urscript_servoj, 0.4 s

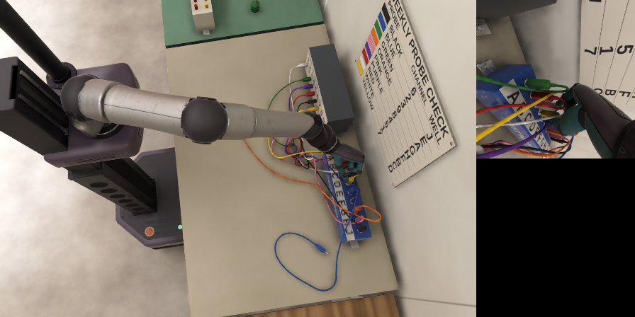R joints 28 74 31 66 57 -39 -125, 749 -233 105, 6 -70 -71, 100 8 1, 0, tips 14 36 123, 16 58 125, 7 45 62, -10 43 56, -22 42 51. Torso joints 839. Base. Camera 422 -491 1168, 0 33 -94, 99 -14 -5
servoj([0.4835, 1.2994, 0.5437, 1.1472, 0.9969, -0.6721, -2.1882])
rq_move(254)
set_thumb([0.014, 0.036, 0.123])
set_index([0.016, 0.058, 0.125])
set_middle([0.007, 0.045, 0.062])
set_ring([-0.010, 0.043, 0.056])
set_little([-0.022, 0.042, 0.051])
set_torso([0.839])
set_base([0.000, 0.000, 0.0000])

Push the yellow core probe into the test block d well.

servoj([0.4792, 1.3262, 0.5355, 1.1323, 0.9890, -0.6663, -2.1800])
rq_move(255)
set_thumb([0.020, 0.071, 0.105])
set_index([0.023, 0.022, 0.104])
set_middle([0.007, 0.044, 0.064])
set_ring([-0.011, 0.043, 0.056])
set_base([0.000, 0.000, 0.0002])
